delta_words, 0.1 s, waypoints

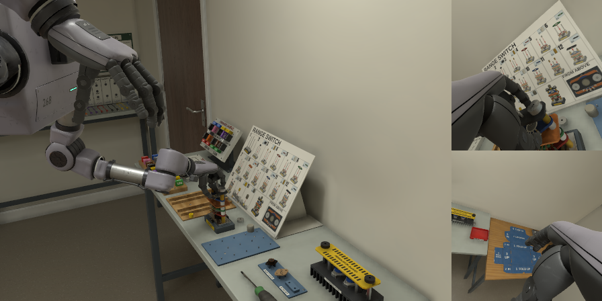R -162 153 602, 0 100 0, 99 0 -11, 96, tips 15 -12 123, 26 105 124, 5 106 125, -16 106 122, -40 102 103. L -61 606 1323, 24 94 25, -68 34 -65, 24, tips 15 -20 124, 23 -74 126, 5 -43 74, -11 -40 66, -27 -38 59. Base. Camera 752, -1 33 94, 100 4 0

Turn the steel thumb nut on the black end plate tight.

R left 1 up 1 near 2 tipaway 0 L right 5 cw 1 close 17t500502500i498524492m500500500r500500500l500500500 B500500500
